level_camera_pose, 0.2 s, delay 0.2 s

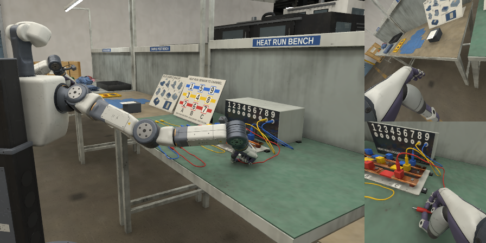R 228 435 1095, -23 88 41, 87 0 49, 0, tips 18 35 106, 19 57 107, 7 44 65, -10 42 58, -22 41 53. L -680 250 1723, 0 100 0, -16 0 -99, 96, tips 15 12 123, 21 -106 124, 4 -106 125, -13 -107 122, -28 -104 102. Base. Camera 1252, 0 23 97, 100 0 0
R557609524477588541587500549000t500500500i500500500m500500500r500500500l500500500 L330562681500600500484500401096t500500500i500500500m500500500r500500500l500500500 B500500500

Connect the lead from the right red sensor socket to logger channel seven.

R558600525477589539589504545000t500504499i501496498m500501498r499501498l500501499
